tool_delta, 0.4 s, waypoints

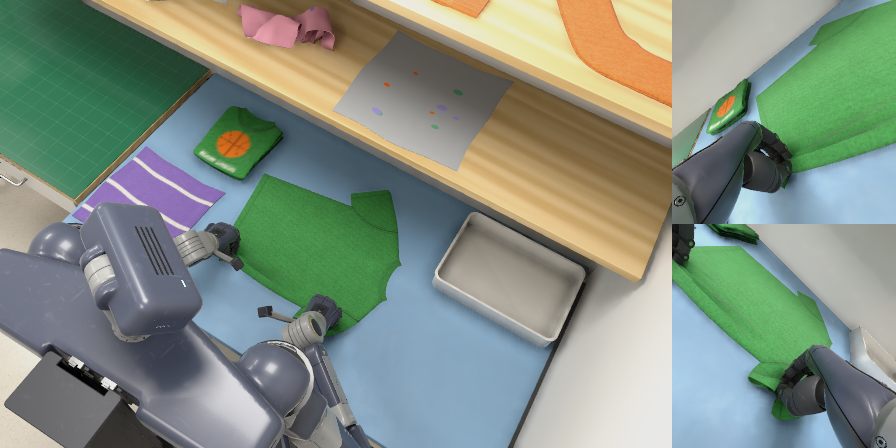R 29 1409 570, 0 100 1, 39 -1 92, 0, tips 15 48 120, 16 59 125, 3 54 123, -12 52 122, -28 54 110. L -193 1409 749, 1 100 1, -39 1 -92, 0, tips 16 -46 121, 21 -60 125, 4 -56 124, -12 -54 121, -28 -56 110. Base. Camera 2224, 5 86 52, 100 -6 0

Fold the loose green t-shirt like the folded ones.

R500505493502499500501t504523486i503479491m501493497r500500500l500500500 L499499499497499500500t503474485i499521492m500508496r500500500l500500500 B500500500
